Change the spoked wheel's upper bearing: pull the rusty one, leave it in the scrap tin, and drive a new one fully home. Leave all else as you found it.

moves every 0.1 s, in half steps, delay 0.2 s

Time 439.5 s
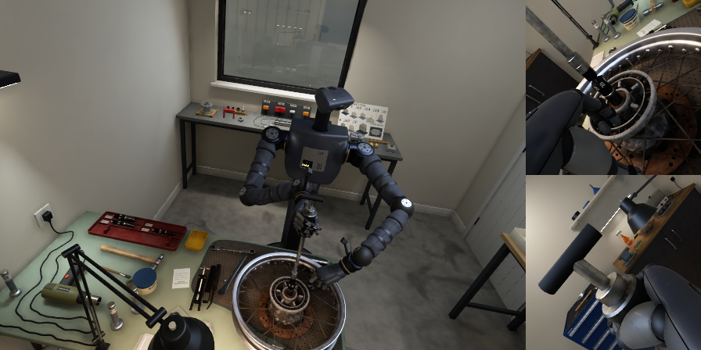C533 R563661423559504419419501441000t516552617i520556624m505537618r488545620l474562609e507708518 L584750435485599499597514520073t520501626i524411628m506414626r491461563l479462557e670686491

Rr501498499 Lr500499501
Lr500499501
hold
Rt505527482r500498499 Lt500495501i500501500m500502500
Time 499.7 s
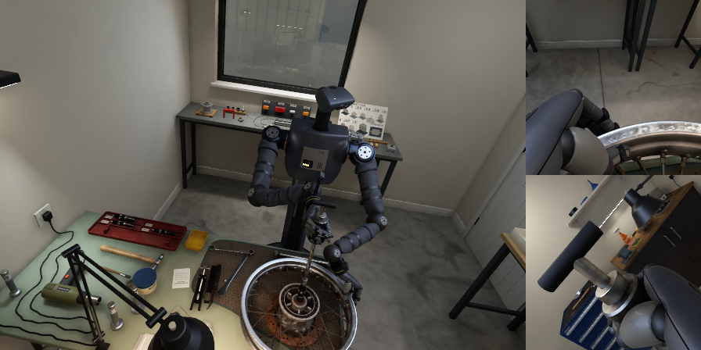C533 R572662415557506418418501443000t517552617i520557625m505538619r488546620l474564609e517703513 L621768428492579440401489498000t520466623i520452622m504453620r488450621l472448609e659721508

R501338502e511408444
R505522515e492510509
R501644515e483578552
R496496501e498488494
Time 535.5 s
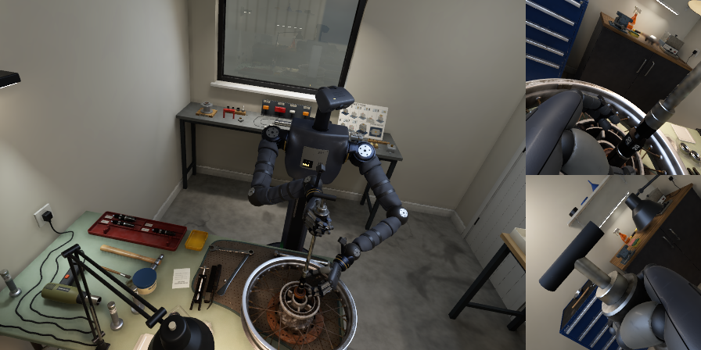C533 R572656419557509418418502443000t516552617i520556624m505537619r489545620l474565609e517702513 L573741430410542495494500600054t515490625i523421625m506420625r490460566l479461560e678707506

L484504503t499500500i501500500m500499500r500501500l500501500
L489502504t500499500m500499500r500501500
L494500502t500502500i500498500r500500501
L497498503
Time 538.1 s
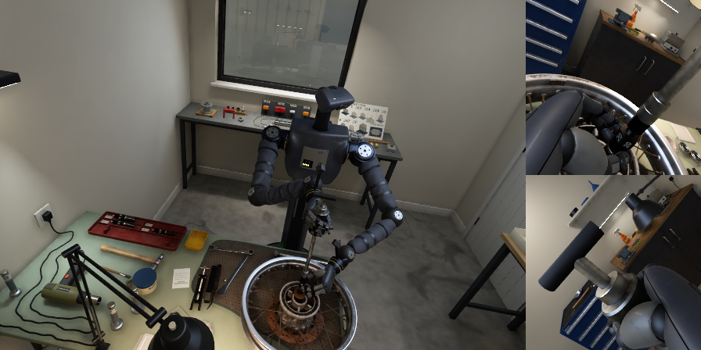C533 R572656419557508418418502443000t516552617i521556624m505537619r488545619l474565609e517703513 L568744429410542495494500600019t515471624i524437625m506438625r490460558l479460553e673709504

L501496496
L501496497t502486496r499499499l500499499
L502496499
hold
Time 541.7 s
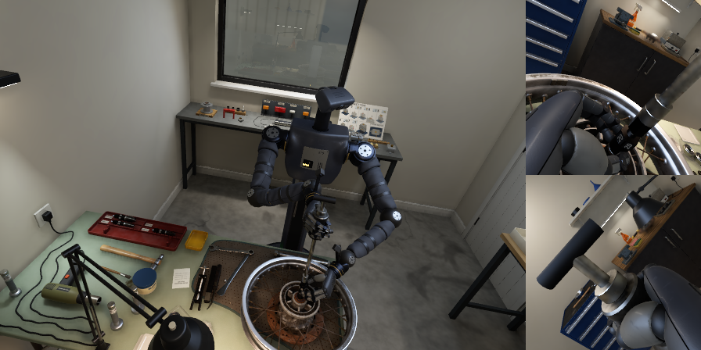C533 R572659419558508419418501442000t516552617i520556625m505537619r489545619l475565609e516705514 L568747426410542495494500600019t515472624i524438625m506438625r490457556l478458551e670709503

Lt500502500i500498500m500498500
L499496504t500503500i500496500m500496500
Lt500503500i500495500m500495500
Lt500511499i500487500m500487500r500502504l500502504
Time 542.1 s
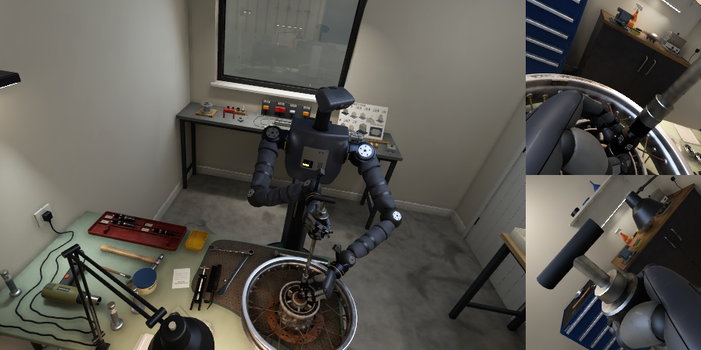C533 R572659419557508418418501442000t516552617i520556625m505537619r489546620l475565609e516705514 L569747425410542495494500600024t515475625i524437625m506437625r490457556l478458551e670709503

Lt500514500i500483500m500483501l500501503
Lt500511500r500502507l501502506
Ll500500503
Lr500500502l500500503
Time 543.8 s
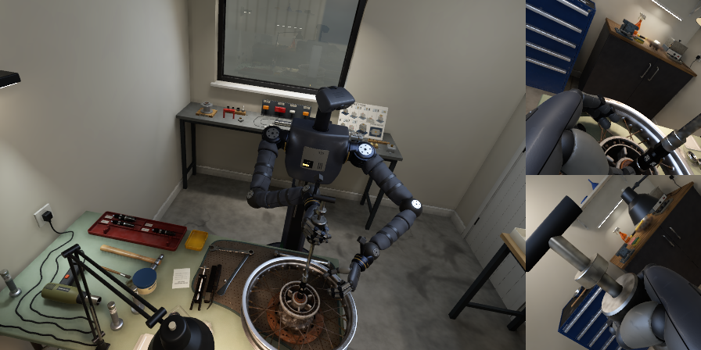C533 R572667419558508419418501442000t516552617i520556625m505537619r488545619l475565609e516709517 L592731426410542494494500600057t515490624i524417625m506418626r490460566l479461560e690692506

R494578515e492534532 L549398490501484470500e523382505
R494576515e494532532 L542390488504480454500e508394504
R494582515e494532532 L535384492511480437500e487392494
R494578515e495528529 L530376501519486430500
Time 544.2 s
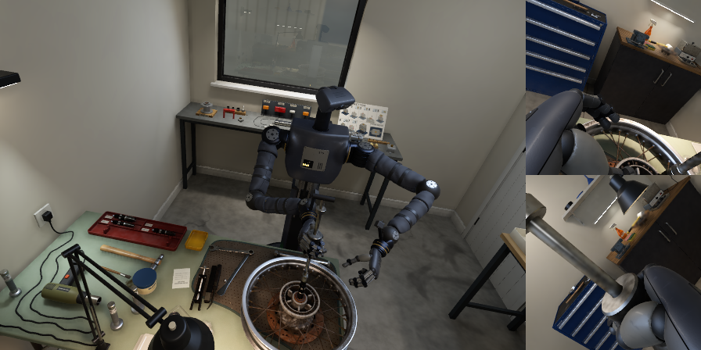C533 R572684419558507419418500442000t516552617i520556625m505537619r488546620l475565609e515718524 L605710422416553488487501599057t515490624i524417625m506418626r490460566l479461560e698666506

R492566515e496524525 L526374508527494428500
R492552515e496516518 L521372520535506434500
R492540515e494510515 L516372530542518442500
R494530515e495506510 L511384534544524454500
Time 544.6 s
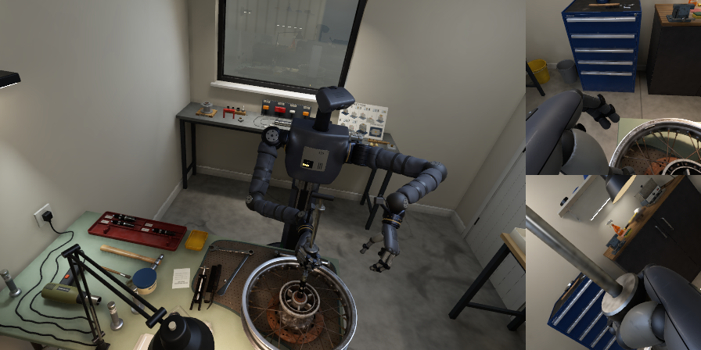C533 R572700420558507419419500442000t516552617i520556625m505537619r488546620l475566609e515724530 L615687420453588491475497597057t515490624i524417625m506418626r490460566l479461560e692642504

R494526513e494506508 L506402536539524466500
R494522513e494506508 L502428531530520477500
R492524515e494504508 L499452523518516485500
R492522515e492504509 L499474515510508492500
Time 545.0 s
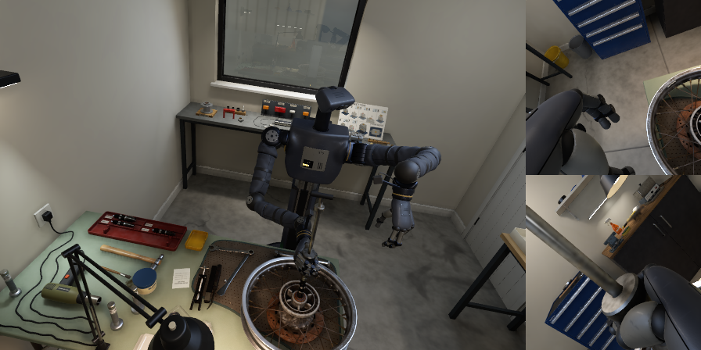C533 R572707420558507419419500442000t516552617i520556625m505537619r488546620l475566609e516726533 L621664428487596524485474595057t515490624i524417625m506418626r490460566l479461560e675626500

R492520515r500498499l494497500e492504507 L497488509503502497500
R492524515e492506509
R492526513e494506508
R491528511m500499499l497495500e494506508 L497498503
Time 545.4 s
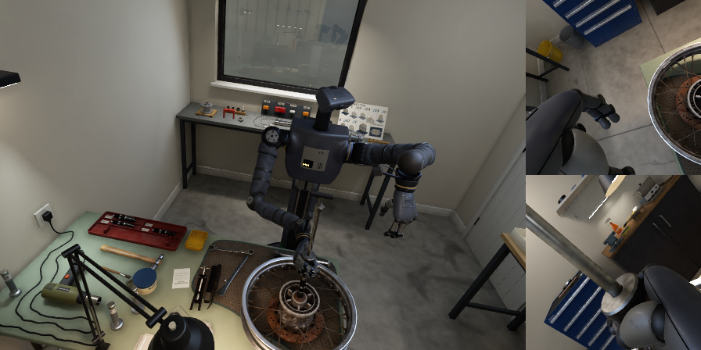C533 R572710420558507419419499442000t517552617i520556625m505537619r488546620l475566609e516727533 L621657430495594534489465593057t515490624i524417625m506418626r490460566l479461560e669623499

Re494506508
R492522513
R492518513505502496500t504525484i499478489l498496499
R492516513t502512494i500490496m500499500r500499500l499498500e494504508
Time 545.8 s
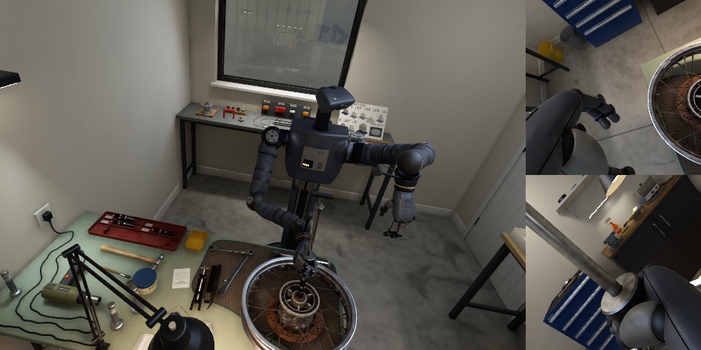C533 R572710420558508419419499442000t517552617i520556625m505538619r488545619l476566609e516727533 L621657431496594534489466593057t515490624i524417625m506418626r490460566l479461560e669623499

Rt500499500i499500500m500501500r500501500l500501500e493500504
Rt500498500i499502500m500502500r500502500l500502500
Rt499497500i499502500m500503500r500503500l501503500
Rt499497500i500503499m500505501r500504500l500504500
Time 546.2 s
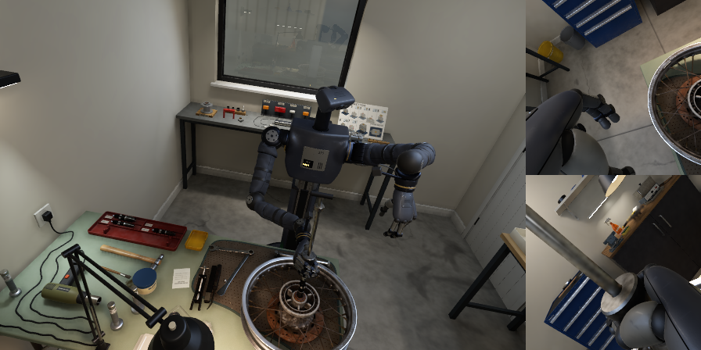C533 R572710420558507419419499442000t517551618i521558625m505538619r488546619l476567609e515727533 L621657430496594534489466593057t515490624i524417625m506418626r490460566l479461560e669623499

Rt498486504i500509500m500516504r499518501l500505500
Rt497470505i501520500m500531505r499525501l498511500
Rt497455504i501531499m500546503r499538499l497521498
Rt499460502i501528499m499538502r500531500l497526494
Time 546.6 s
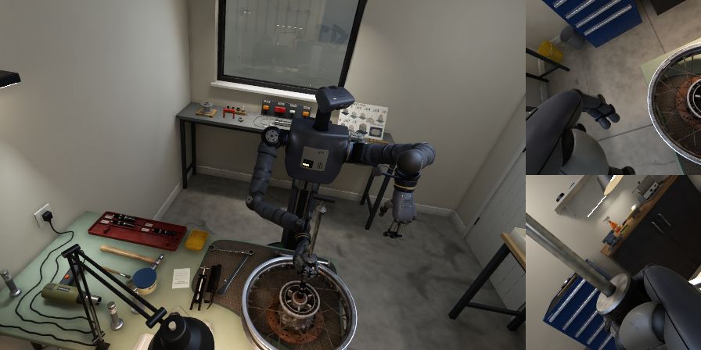C533 R572710420558507419419500442000t518546618i520561625m505542619r488551620l476572610e515727533 L621657430496594534489466593057t515490624i524417625m506418626r490460566l479461560e669623499

Rt500478501i500516500m499525501r500517500l498522492
Rt500494500i500503500m499509501r500508501l499509496
Ri500498501l500498501
Rr500502501l500492504
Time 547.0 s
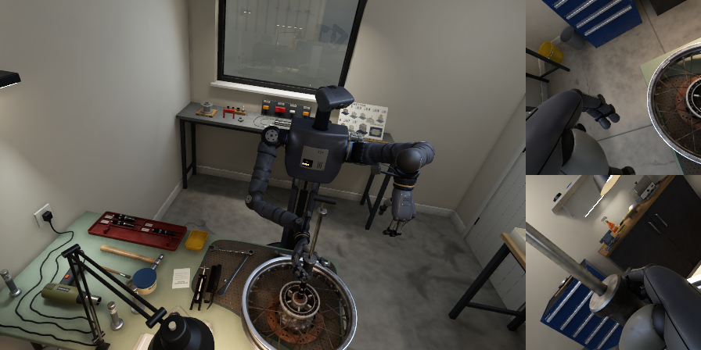C533 R571711422557508419418501442078t515500624i521595625m504591624r488591620l472600605e515727534 L620657431496594534489466593057t515490624i524417625m506418626r490460566l479461560e669623499

hold
hold
hold
R496500506
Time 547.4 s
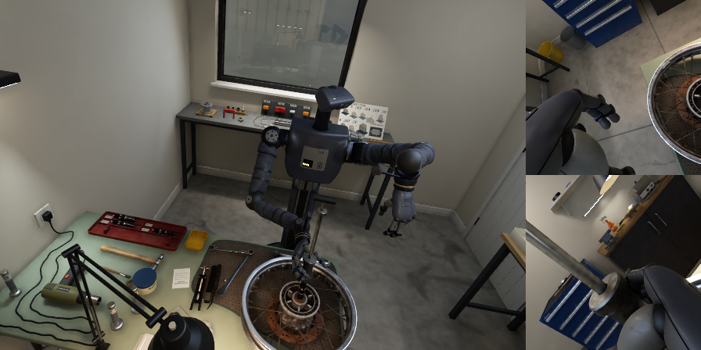C533 R571712422557508419418502443078t515501624i521593625m504593625r488594622l472596607e515727534 L621657431496594534489466593057t515490624i524417625m506418626r490460566l479461560e669623499

R490498514
R478496530
R467494547
R456494559e451514542
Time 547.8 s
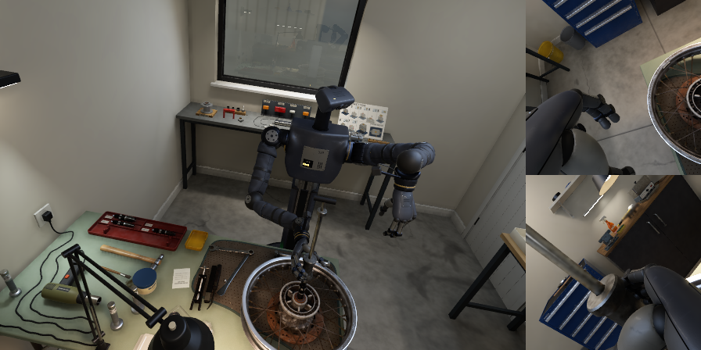C533 R570712423557509419418501443078t515500624i521593626m504593625r488594622l472595607e513728535 L621657431496594534489466593057t515490624i524417625m506418626r490460566l479461560e669623499

R452494566e442512549
R454494566e445508550
R460492557e452504545
R470494544e465502535
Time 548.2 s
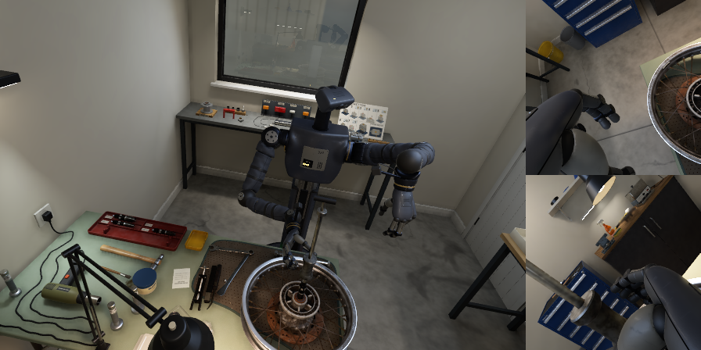C533 R561710436557509418418502443078t515500624i521593626m504593625r488594622l472595607e503731544 L621657431496594534489466593057t515490624i524417625m506418626r490460566l479461560e669623499

R482498529e476500523
R490498514
hold
R500500500
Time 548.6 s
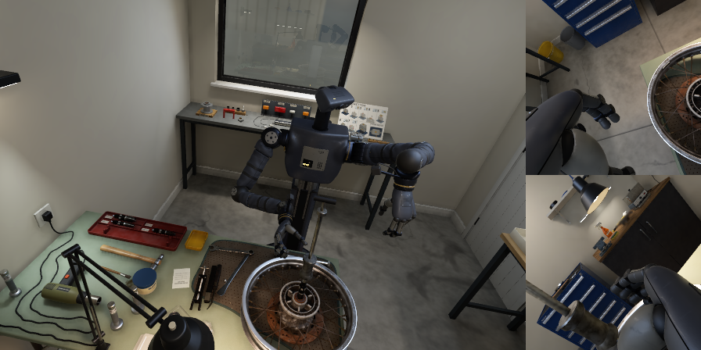C533 R555709446557509419418502443078t515500624i521593626m504593625r488594622l472595607e495731552 L621657431496594534489466593057t515490624i524417625m506418626r490460566l479461560e669623499

hold
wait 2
L500500500
L501502496
R501498502
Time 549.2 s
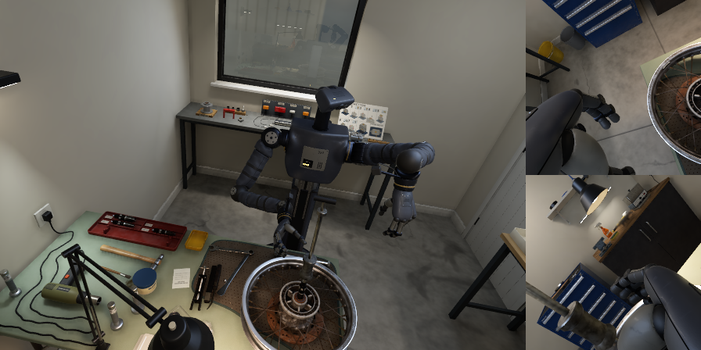C533 R554709446557509419418502443078t515500624i521593626m504593625r488594622l472595607e494731553 L621657431496594534489466593057t515490624i524417625m506418626r490460566l479461560e669623499

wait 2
R500500500
Lt500502500i499497501m500498500
Lt500508501i499490501m499493500r500503509l500500502
Lt500516500i498483500m499485500r499495534l501501522
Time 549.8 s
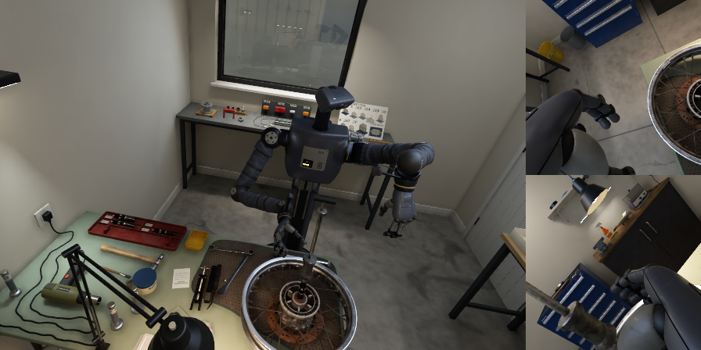C533 R554709447557509419418502443078t515500624i521593626m504593625r488594622l472595607e494731553 L621657430496594534489466593057t515490624i524417625m506418626r490460566l479461560e668623499

Lt500519499i498483499m498480500r497457554l498480545
Lt500515498m498483500r498439545l492445543
Li499494498r499444521l492439522
Ll494454498
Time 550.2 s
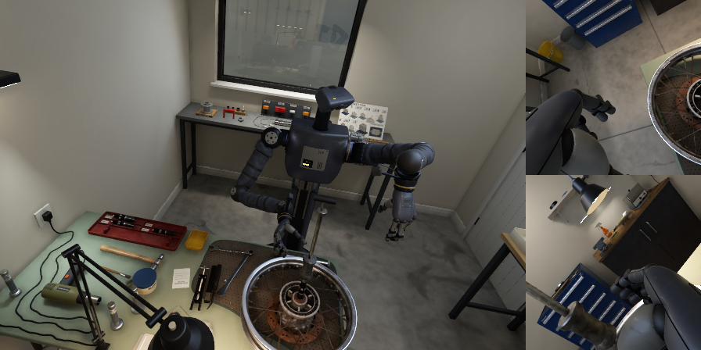C533 R554709446557509419418502443078t515500624i521593626m504593625r488594622l472595607e494731553 L621657430496594534489466593093t515508624i522398625m505400626r490442614l479455595e668623499

Lr500486498l500483494
Lr499492499l501492496
Ll501496498
R500496500 L500496500
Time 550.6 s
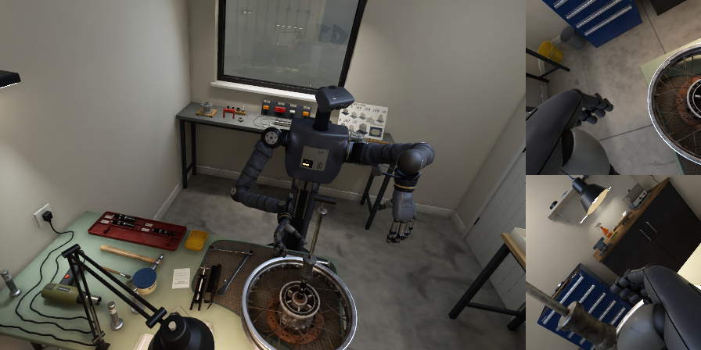C533 R554709446557509419418502443078t515500624i521593626m504593625r488594622l472595607e494731553 L621657430496594534489466593096t515512623i521395624m504394626r488397622l472399604e668623499

R500486500e502488499 L500488500e501490497
R500472500e503472501 L498474501e502476499
R501462502e503462501 L501462502e502462499
R501454502e501458497 L501452502e498458501
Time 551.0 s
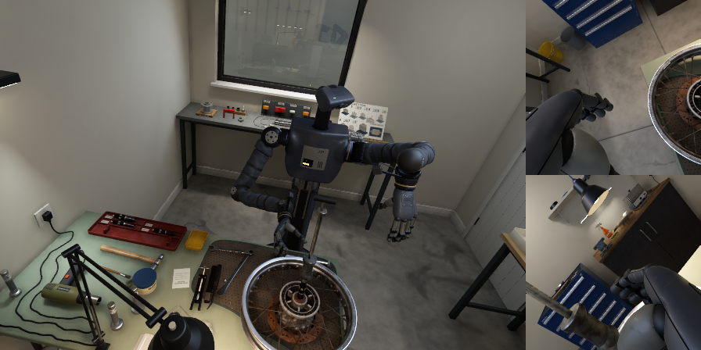C533 R554707446557509419418502443078t515500624i521593626m504593625r488594622l472595607e494730553 L621655430496594534489466593096t515512623i521395624m504394626r487393622l472396602e668623498

R501450502e501458496 L501448502e496456501
R500454500e499460496 L498454501e498458501
R500460500e499460498 L500460500e500462500
R500462500e500460500 L500462500e500462500
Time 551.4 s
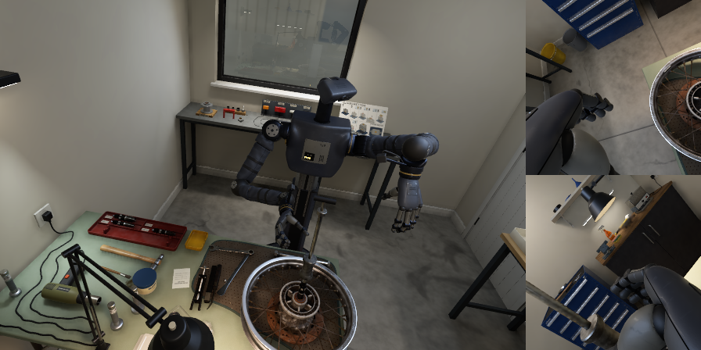C533 R554698447557508418418502443078t515500624i521593626m504593625r488594622l472595607e494721552 L621646430496594534489466593096t515512623i521395624m504394626r487393622l472396602e668613498

R500462500e500460500 L500462500e500460500
R500462500e500460500 L500460500e500460500
R500462500e501460502 L500460500e500462500
R500460500e503460501 L498460501e500460500
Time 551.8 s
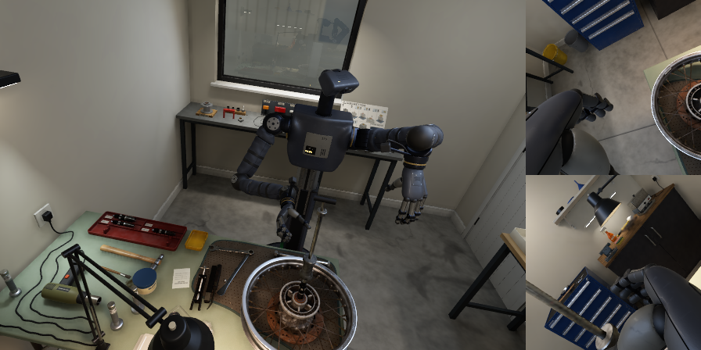C533 R554688446557509419418502443078t515500624i521593626m504593625r488594622l472595607e494712552 L621636430496594534489466593096t515512623i521395624m504394626r487393622l472396602e668605498

R500460500e501460502 L500460500e502460499
R501458502e500458500 L500460500e502458499
R501460502e500458500 L501460502e503458501
R500468500e501460502 L501466502e504462501
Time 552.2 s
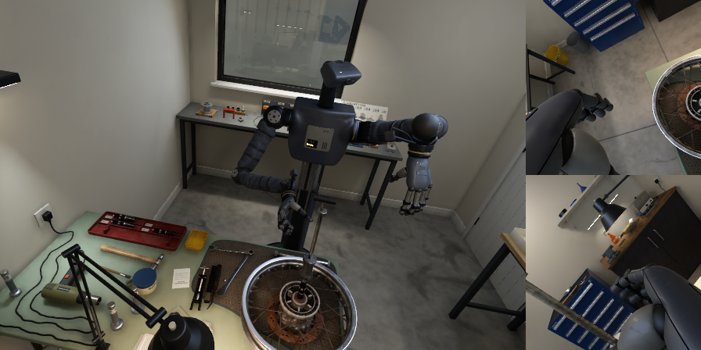C533 R554679446557509419418502443078t515500624i521593626m504593625r488594622l472595607e494703552 L621627430496594534489466593096t515512623i521395624m504394626r487393622l472396602e668596498

R498480501e499470504 L500480500e504472501
Re501486504 L500494500
hold
hold
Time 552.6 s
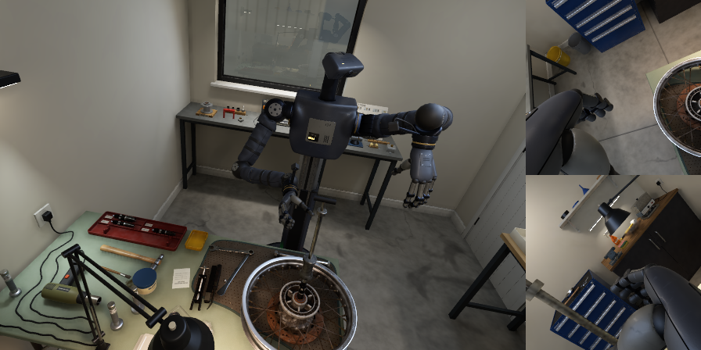C533 R554673447557509419418501442078t515500624i521593626m504593625r488594622l472595607e494695553 L621621430496594534489466593096t515512623i521395624m504394626r487393622l472396602e669587498

hold
hold
hold
hold
L500498500 B500500495
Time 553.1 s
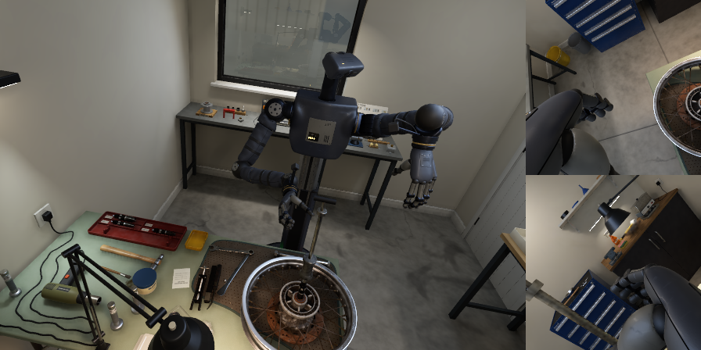C533 R554673446557509419418502443078t515500624i521593626m504593625r488594622l472595607e494695553 L621621430496594534489466593096t515512623i521395624m504394626r487393622l472396602e669587498

B500500482
L496498499 B500500464
R494500500 B500500449
B500500439
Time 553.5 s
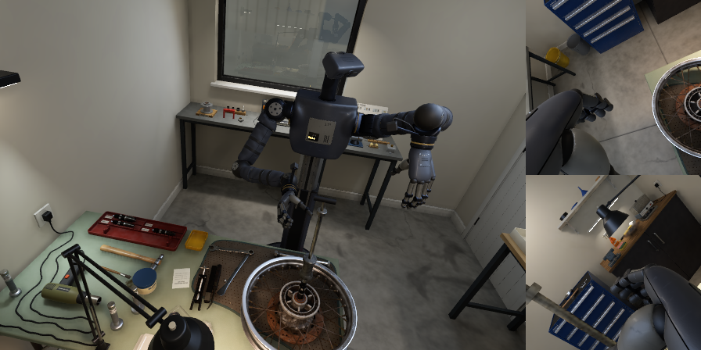C533 R552673447556509417417501444078t515500624i521593626m504593625r488594622l472595607e494695555 L618621430496594534491466594096t515512623i521395624m504394626r487393622l472396602e667587497

R492500503 L492500503 B500500435
R497498503500502500500 L497500503 B500500437
B500500444
R506498500500500500500 B500500455
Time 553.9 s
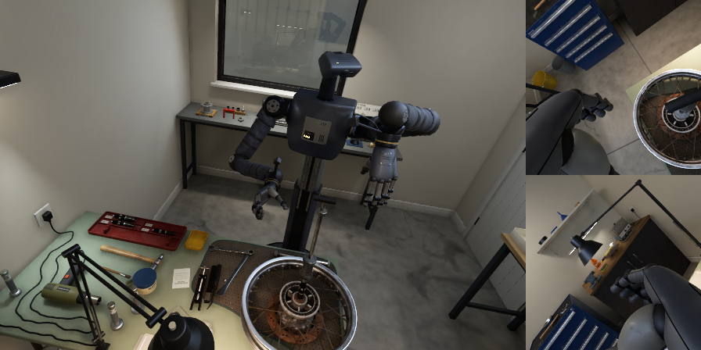C533 R529673454542509410409502458078t515500624i521593626m504593625r488594622l472595607e488695572 L592621427502594534506466594096t515512623i521395624m504394626r487393622l472396602e648587484

B500500470
L506500498 B500500487
R506500498 L508500497
hold
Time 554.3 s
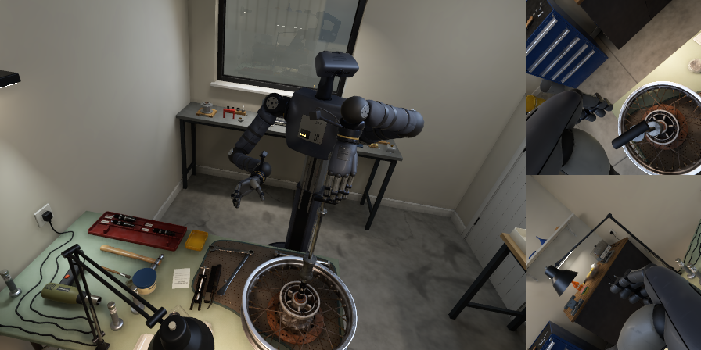C533 R507673466526509404403502474078t515500624i521593626m504593625r488594622l472595607e487695587 L564621429508594533521466592096t515512623i521395624m504394626r487393622l472396602e632587477

hold
hold
hold
hold
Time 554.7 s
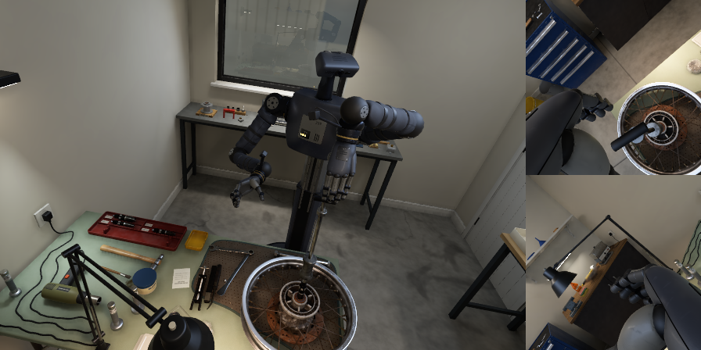C533 R507673466526509404403502474078t515500624i521593626m504593625r488594622l472595607e487695587 L565621429508594533522466591096t515512623i521395624m504394626r487393622l472396602e632587477

hold
hold
R502498499
R500500500
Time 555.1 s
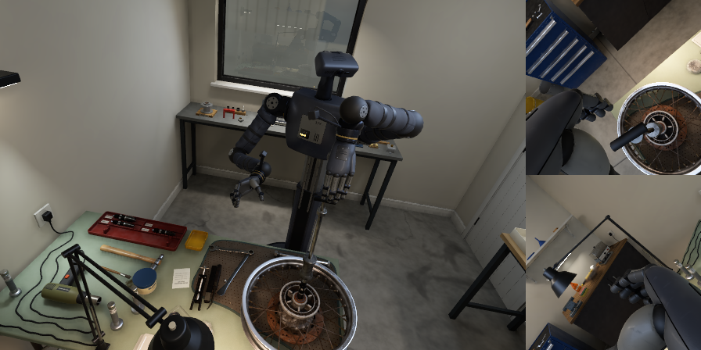C533 R507673466526509404403502474078t515500624i521593626m504593625r488594622l472595607e487695587 L564621429508594533522466591096t515512623i521395624m504394626r487393622l472396602e632587477

hold
hold
hold
hold
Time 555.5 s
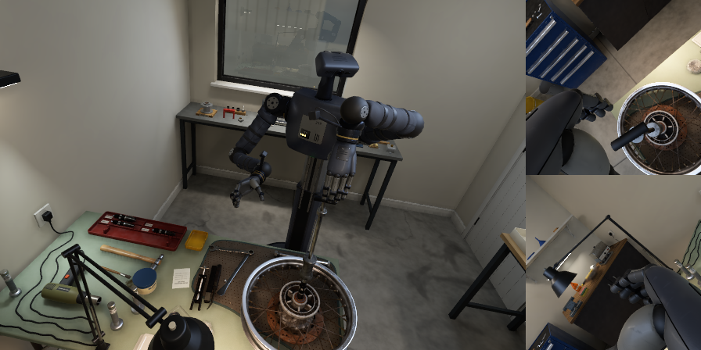C533 R507673466526509404403502474078t515500624i521593626m504593625r488594622l472595607e487695587 L564621429508594533522466591096t515512623i521395624m504394626r487393622l472396602e632587477

hold
hold
hold
hold
hold
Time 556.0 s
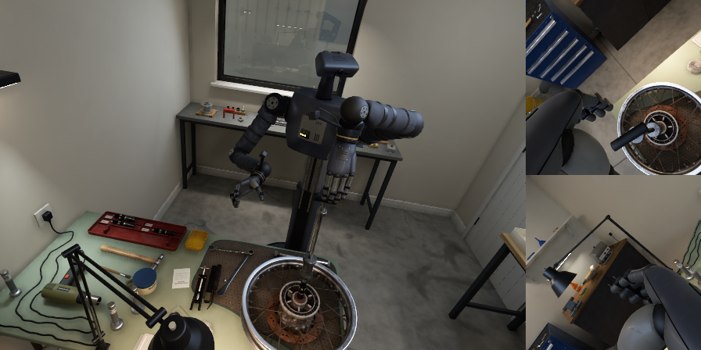C533 R507673466526509404403502474078t515500624i521593626m504593625r488594622l472595607e487695587 L564621429508594533522466591096t515512623i521395624m504394626r487393622l472396602e632587477

hold
Lt500491502i500508502m500504500r500504500l500503502
L500502500t500483502i500517502m500512500r500512500l500509505
L500506500i500516501
L500508500t500489500i500511500m500511500r500511500l500509504
L500510500t500492499i500510499m500511499r500511500l501510503
L500512500t500490500i500512500m500511500r500511500l500509502
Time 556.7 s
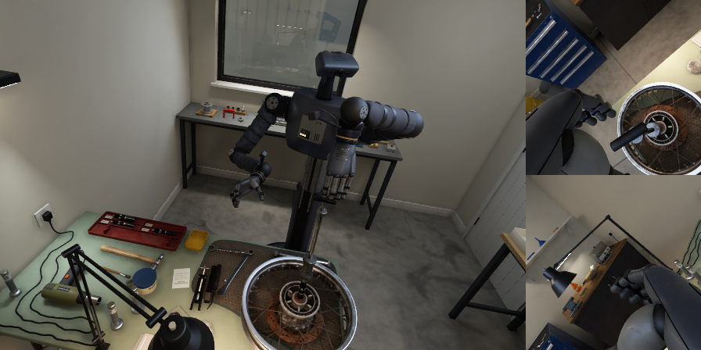C533 R507673466526509404403502474078t515500624i521593626m504593625r488594622l472595607e487695587 L564621429508594533522466591077t515498625i521409626m504404626r487403622l472403606e632587476

L500512500t500489500i500512500m500512500r500511500l500513501
L500512500t500489500i500507500m500512500r500512500l500513500
L501512497t500491500i500505500m500512500r500512500l500511500
L501512497t500498499i500504499m500502499
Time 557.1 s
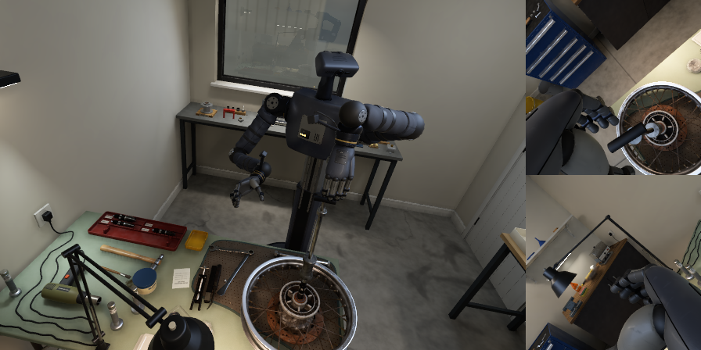C533 R507673466526509404403502474078t515500624i521593626m504593625r488594622l472595607e487695587 L564624429508594533522466591052t515487625i521423625m504417626r487416622l472415609e633589476

L500514500t501482496i499514498m500505499
L500516500t500498500i500501500m500501500
L500520500t501484496i500506499m500507499
L500526500t499507501i500494501m500501500
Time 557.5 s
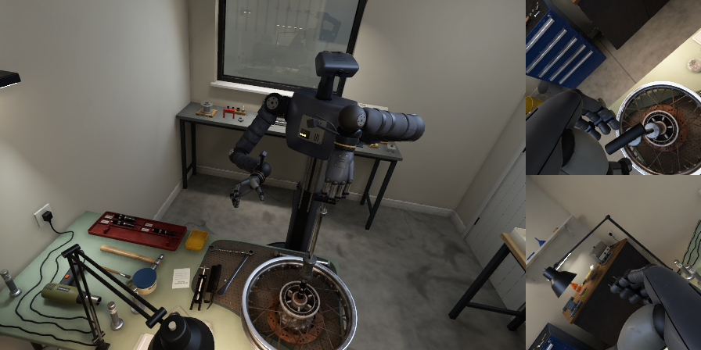C533 R507673466526509404403502474078t515500624i521593626m504593625r488594622l472595607e487695587 L564627428508594533522466591035t515478624i521430625m504425625r487428622l472426609e634590475

L500530500
L500528500
L500522500t500504501
L500514500t500497501i500503501m500503501r500505500l500504500
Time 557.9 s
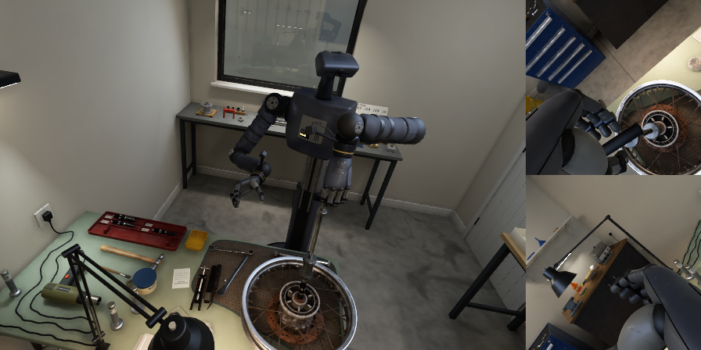C533 R507673466526509404403502474078t515500624i521593626m504593625r488594622l472595607e487695587 L564632428508594533522466591029t515474623i521430625m504429625r487428622l472426609e635592474

L501506502i500504500m500504500r500506500l500505500
Lt500495500i500505500m500504500r500506500l500505500
Lt500495500i500507500m500505500r500506500l500505500
Lt500495500m500505500r500506500l500505500
